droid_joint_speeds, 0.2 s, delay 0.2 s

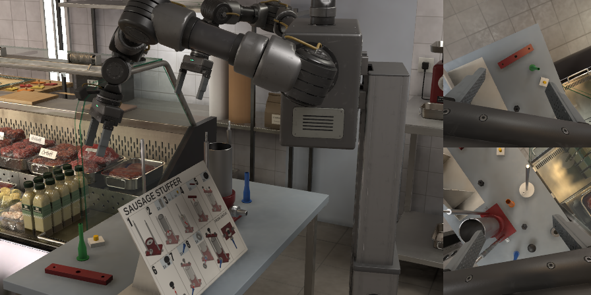R joints 108 69 -97 114 -74 12 -92, 490 -390 413, 24 29 -93, 77 -64 0, 110. L joints 111 1 -122 81 -71 9 25, 624 107 368, 26 20 -94, 60 -80 0, 98. Torso joints 933. Base. Camera 8 1573 842, 18 -94 -29, -98 -18 0

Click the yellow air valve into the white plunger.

[0.00, 0.01, 0.00, 0.00, 0.00, 0.00, -0.01, 0.00, 0.00, -0.01, 0.00, 0.00, 0.00, 0.00, 0.00, 0.11, 0.000, 0.000, 0.000, 0.42]
